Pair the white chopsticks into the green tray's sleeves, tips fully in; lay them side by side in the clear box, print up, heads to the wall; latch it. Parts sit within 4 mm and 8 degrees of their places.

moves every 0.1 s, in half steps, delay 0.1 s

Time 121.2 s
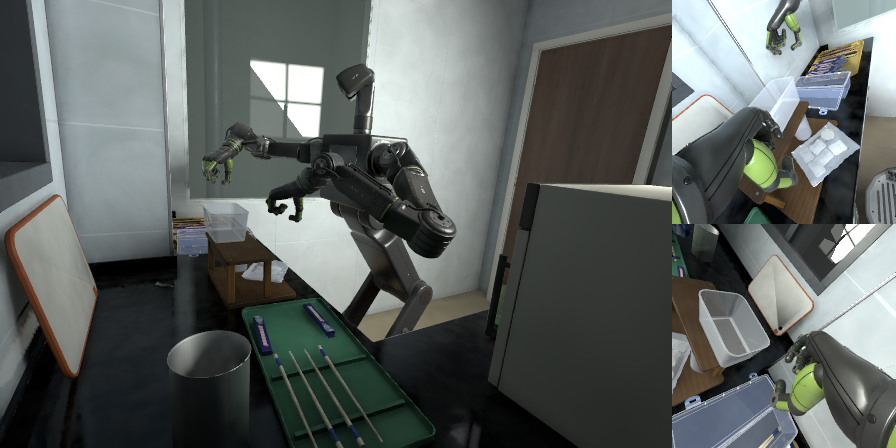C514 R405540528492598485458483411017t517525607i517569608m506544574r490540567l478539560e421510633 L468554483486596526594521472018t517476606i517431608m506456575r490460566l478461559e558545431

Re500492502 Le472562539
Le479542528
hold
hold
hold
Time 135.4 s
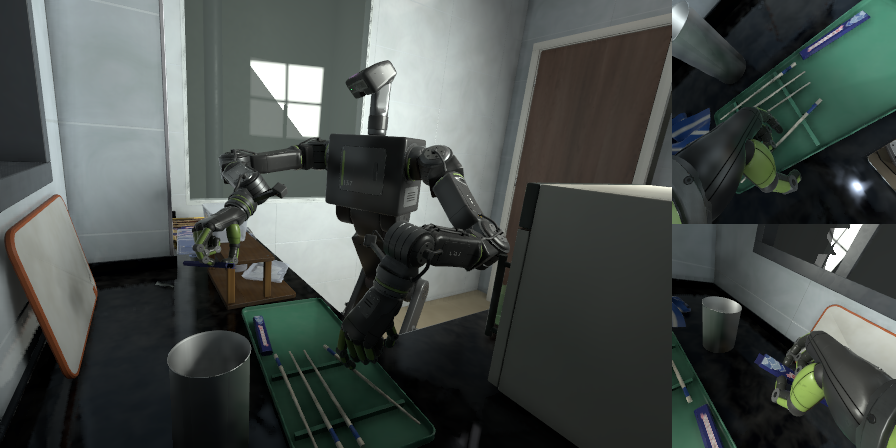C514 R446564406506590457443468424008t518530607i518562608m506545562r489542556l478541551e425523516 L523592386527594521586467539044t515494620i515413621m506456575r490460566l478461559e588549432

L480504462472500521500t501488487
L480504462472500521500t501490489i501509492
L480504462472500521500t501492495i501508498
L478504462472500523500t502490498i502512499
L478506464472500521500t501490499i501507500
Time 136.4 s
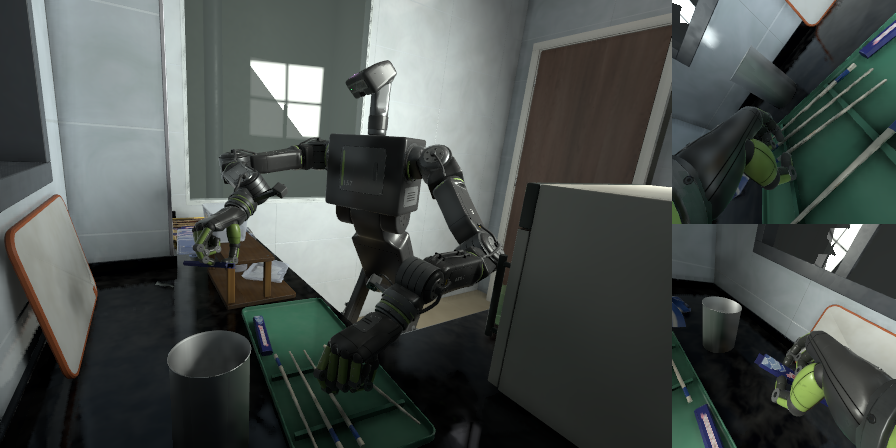C514 R446564406506590457443468424008t518530607i518562608m506545562r489542556l478541551e425523516 L510596362489595473588523542011t517472606i518437607m506457574r490460566l478461559e591558438

L498514498t501498499i500501499m499500500r500500499
L498506502498500502500t500497501i499498501m500500502r500500501l500500501
Lt500499500i500501500
L500498502t500497499i500503499m500500498r500500498l500500499
Lt500499500i500501500m500499500r500500501l500500501
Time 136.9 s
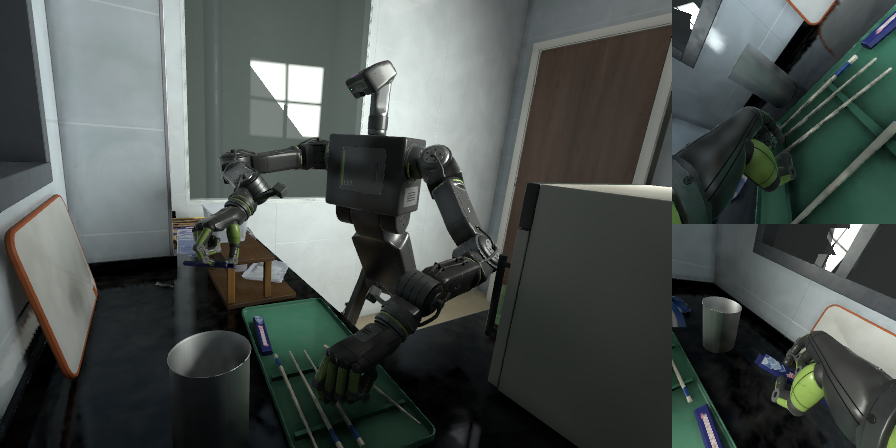C514 R446564406506590457443468424008t518530607i518562608m506545562r489542556l478541551e425523516 L510599361486594470587526541008t517470606i518438608m506457574r490460566l479461559e590560439

Lt500499500i500499500m500500501r500500501l500500501
Lt500500501i500498501r500500501l500500501
Lm500500501
hold
Rt499506497 L498502504
L498506504
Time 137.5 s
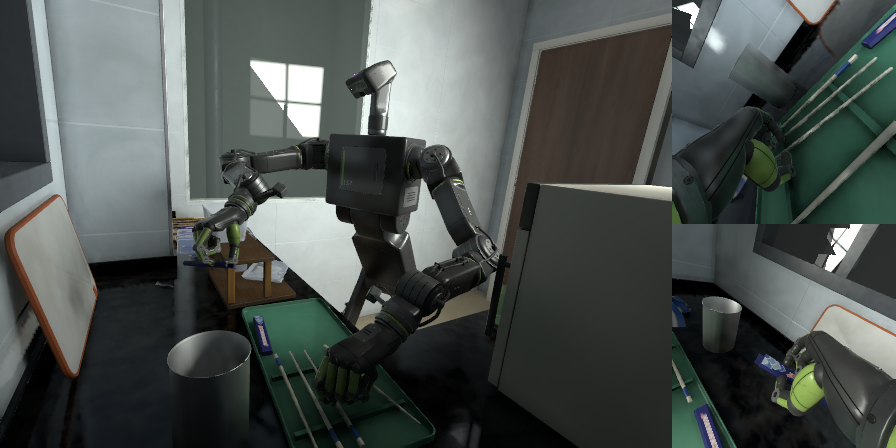C514 R446564406506590457443468424008t518530607i518562608m506545562r489542556l478541551e425523516 L510599361486594470587526541007t517469606i518437608m506456575r490460566l478461560e590560439

L500508504
L500508502
L498506502
L498504504
L500502504
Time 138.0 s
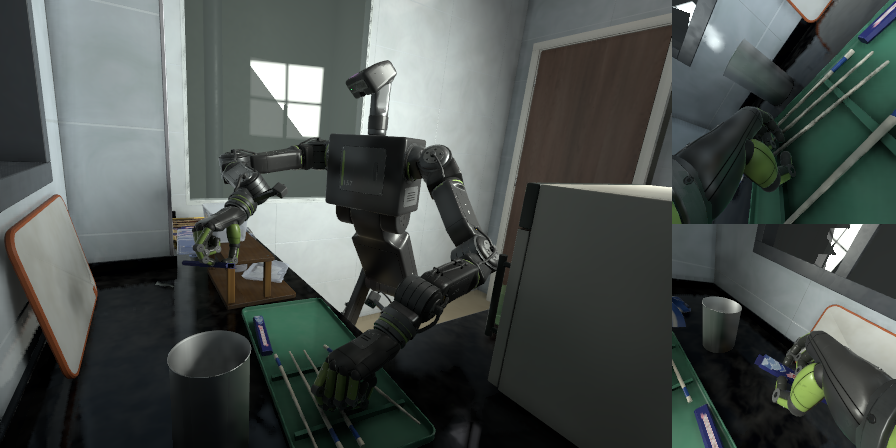C514 R446564406506590457443468424008t517530607i518562608m506545562r489542556l478541551e425523516 L509602361486594470587526541007t517469606i518437608m506456575r490460566l478461560e589560439

hold
hold
L498498502
L498500502
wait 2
L500498504t500495500i500505500
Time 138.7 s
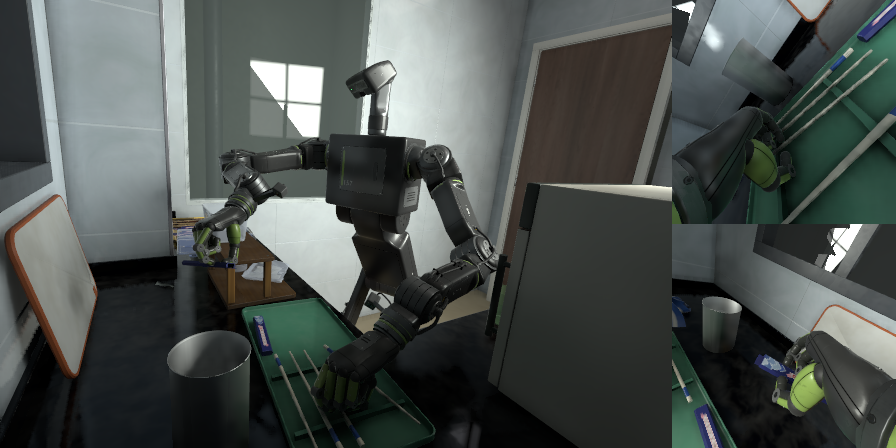C514 R446564406506590457443468424008t517530607i518562608m506545562r489542556l478541551e425523516 L509602361486594470587526541007t517469606i518437608m506456575r490460566l478461560e589560439

L500496504
Li500505500
Li500505500
Lt500499500i500505500
Lt500504500i501505500
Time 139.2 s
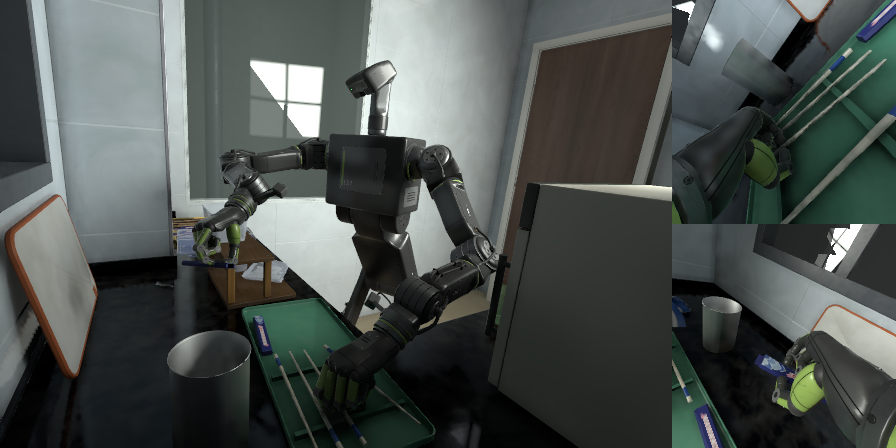C514 R446564406506590457444468424008t517530607i518562608m506545562r489542556l478541551e425523516 L509602361486594470587526541000t517464606i518444608m506456575r490460566l478461560e589560440

L500496502t500502499i500501499
Lt501499498i501502498m500500499r500500499l500500499
Lt501494498i501505497m500500497r500500497l501500497
Lt501493498i501506497
Lm500500497r500500497l501499497
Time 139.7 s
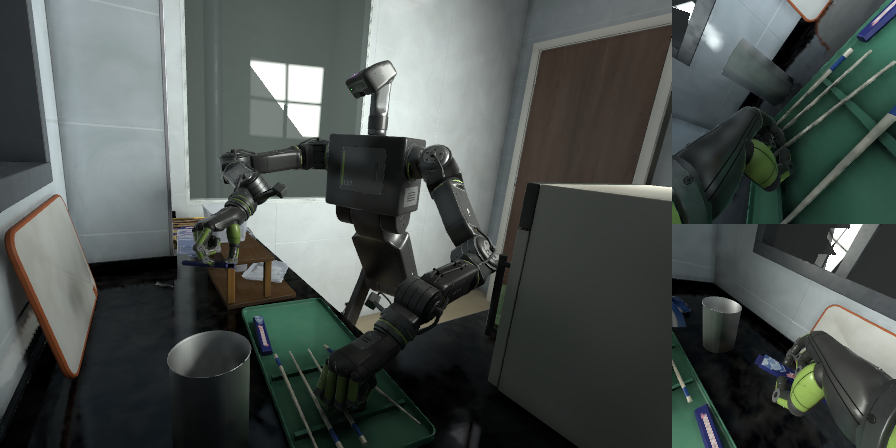C514 R446564406506590457443468424008t517530607i518562608m506545562r489542556l478541551e425523516 L510602361486594470587526541000t518464606i519448607m506456572r490460564l479461557e589560440

Lm500500497r500500497l501500497
Lt500494498m500500497
L498494502m500500497r500500497l500500498
L500484502504502502500m500500497r500500497l500500498
L500470502508502503500
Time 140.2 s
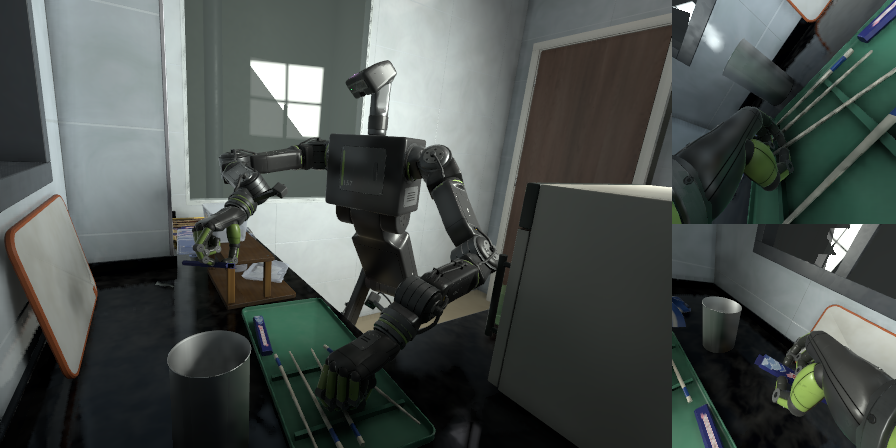C514 R446564406506590457443468424008t517530607i518562608m506545562r489542556l478541551e425523516 L509601361485595471587526541000t517463606i519447607m506456568r490460560l479460554e589560439

L498448502508500501500i501505497m500500497r500499498l500499498
L495428507508496499500
L486414516507484489500m500500497r500499498
L474406523508472481500
L470406525508466479500t501494497m500499498r499499499l500499499
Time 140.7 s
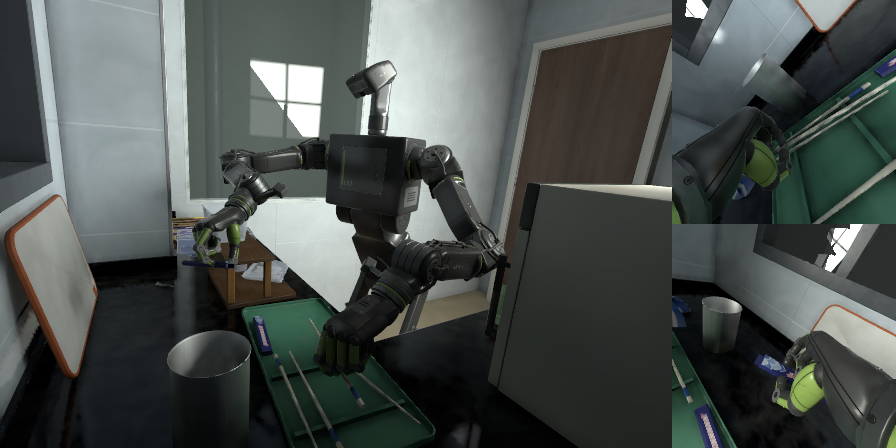C514 R446564406506590457444468424008t517530607i518562608m506545562r489542556l478541551e425523516 L507582364494597478583517552000t517463606i519447607m507456564r490459557l479459552e587554434

L471406527508464477500
L471404527509464475500
R502498502 L471404527509464475500i501505498r500498499
R510496497 L471406527510464477500
R513496493500498502500 L471408527510466477500
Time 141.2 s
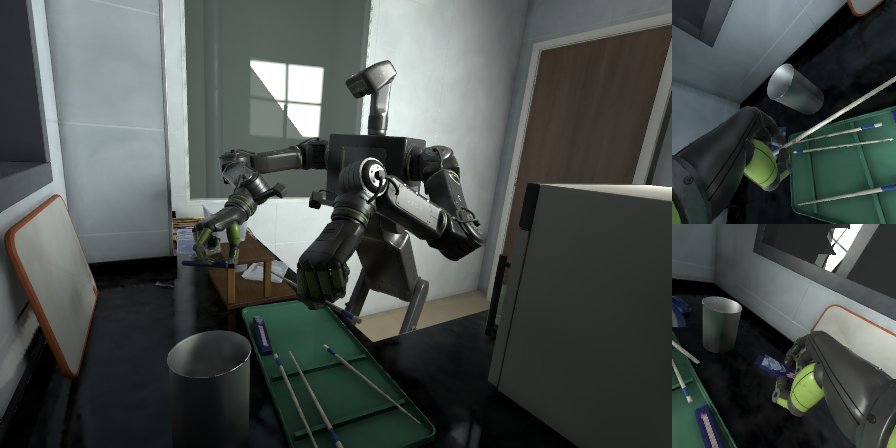C514 R447564405506590457444468424008t517530607i518562608m506545562r489542556l478541551e425523516 L500558371521597489562496578000t517463606i519447608m507455563r490457556l478458551e567541427

R510498495 L471406527509466475500
R504498500 L471414527508468477500
L471450527504478483500
L472488525503490492500
L484504516
